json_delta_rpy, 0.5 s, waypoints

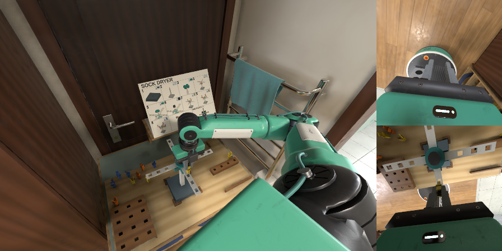R 425 -289 1098, 0 1 -100, -20 -98 -1, 11. L 5 401 704, 0 0 -100, 100 3 0, 30. Base. Head -38 42. Camera 118 -53 1658, 59 -46 -66, -61 -79 0

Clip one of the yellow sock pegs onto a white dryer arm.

{"right": {"position": {"x": -1.4, "y": -0.7, "z": -17.4}, "rotation": {"roll": -0.2, "pitch": -0.3, "yaw": -0.7}, "grip": 0.07}, "left": {"position": {"x": -0.1, "y": 0.3, "z": -0.2}, "rotation": {"roll": 0.2, "pitch": 0.0, "yaw": 0.2}}, "base": {"forward": 0.3, "left": -0.6, "turn_left": 0.0}, "head": {"pan": 0.1, "tilt": 0.1}}
